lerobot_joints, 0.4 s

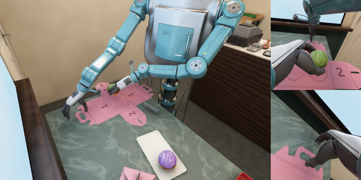R joints 41 14 -26 49 1 -55 46, 612 -301 40, 0 0 -100, 90 -44 0, 78, tips 15 0 124, 21 93 125, 4 93 126. L joints 42 -7 -93 71 -11 -43 127, 364 -242 75, -2 -71 -71, -100 3 0, 64, tips 15 -8 124, 21 -89 125, 4 -86 125. Torso joints 457. Base. Camera 991 259 641, -71 -40 -58, -51 86 3
{"right_j1.pos": 41.3, "right_j2.pos": 13.7, "right_j3.pos": -25.6, "right_j4.pos": 49.4, "right_j5.pos": 0.6, "right_j6.pos": -54.6, "right_j7.pos": 45.5, "right_grip.pos": 81, "right_thumb_x.pos": 15.0, "right_thumb_y.pos": 0.2, "right_thumb_z.pos": 124.4, "right_index_x.pos": 21.1, "right_index_y.pos": 93.4, "right_index_z.pos": 125.2, "right_middle_x.pos": 4.3, "right_middle_y.pos": 93.1, "right_middle_z.pos": 125.6, "left_j1.pos": 41.6, "left_j2.pos": -6.9, "left_j3.pos": -93.4, "left_j4.pos": 71.3, "left_j5.pos": -10.6, "left_j6.pos": -43.4, "left_j7.pos": 126.6, "left_grip.pos": 67, "left_thumb_x.pos": 14.8, "left_thumb_y.pos": -8.3, "left_thumb_z.pos": 124.2, "left_index_x.pos": 20.9, "left_index_y.pos": -89.3, "left_index_z.pos": 125.1, "left_middle_x.pos": 4.2, "left_middle_y.pos": -86.3, "left_middle_z.pos": 125.5, "t1.pos": 456.8, "forward.pos": 0.0, "left.pos": 0.0, "turn_left.pos": 0.0}

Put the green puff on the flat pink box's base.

{"right_j1.pos": 41.2, "right_j2.pos": 13.8, "right_j3.pos": -25.5, "right_j4.pos": 49.5, "right_j5.pos": 0.5, "right_j6.pos": -54.5, "right_j7.pos": 45.6, "right_grip.pos": 81, "right_thumb_x.pos": 15.2, "right_thumb_y.pos": 0.2, "right_thumb_z.pos": 124.4, "right_index_x.pos": 21.1, "right_index_y.pos": 93.5, "right_index_z.pos": 125.2, "right_middle_x.pos": 4.4, "right_middle_y.pos": 93.1, "right_middle_z.pos": 125.6, "left_j1.pos": 37.2, "left_j2.pos": -10.4, "left_j3.pos": -92.6, "left_j4.pos": 59.7, "left_j5.pos": -17.5, "left_j6.pos": -35.6, "left_j7.pos": 129.7, "left_grip.pos": 64, "left_thumb_x.pos": 15.0, "left_thumb_y.pos": -9.9, "left_thumb_z.pos": 124.2, "left_index_x.pos": 20.9, "left_index_y.pos": -88.1, "left_index_z.pos": 125.3, "left_middle_x.pos": 4.2, "left_middle_y.pos": -86.1, "left_middle_z.pos": 125.4, "t1.pos": 456.8, "forward.pos": 0.0, "left.pos": -0.1, "turn_left.pos": 0.0}
